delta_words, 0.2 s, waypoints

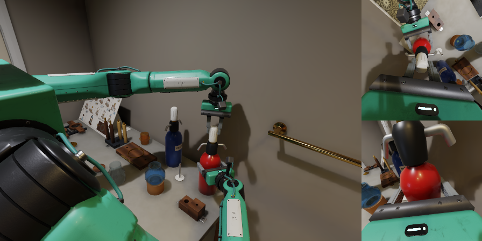R 143 556 702, -27 16 95, 96 0 27, 89. L 144 385 697, 0 100 0, -98 0 18, 32. Base. Camera 700, 1 44 90, 100 -3 0

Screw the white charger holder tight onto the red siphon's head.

R up 1 tipaway 0 close 17 L up 1 away 1 cw 21 close 9 B500500501
